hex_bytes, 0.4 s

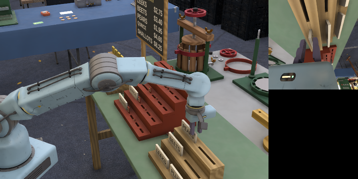R 199 733 1004, 0 100 -1, -93 -1 -36, 20. Base. Camera 893, -1 48 88, 100 3 0

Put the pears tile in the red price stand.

8077D987D800800800B75800800800
